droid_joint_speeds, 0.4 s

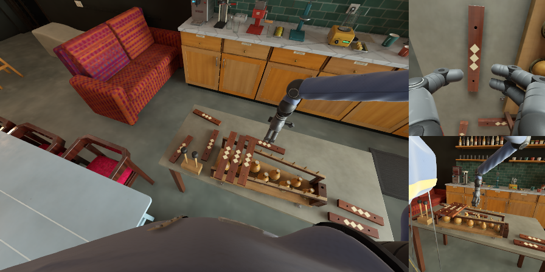R joints 91 49 -123 99 -58 -4 -18, 716 -384 124, 0 1 -100, -92 40 0, 49, tips 0 -37 160, 15 35 161, -15 35 161. Torso joints 884. Base. Camera 129 -4 929, 57 3 -82, 5 -100 0

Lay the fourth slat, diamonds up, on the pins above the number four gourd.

[-0.24, -0.11, -0.04, -0.26, 0.23, -0.03, -0.12, 0.68, 0.000, 0.000, 0.000, 0.000, 0.000, 0.000, 0.000, 0.000, 0.000, 0.005, 0.000, 0.000, 0.000]
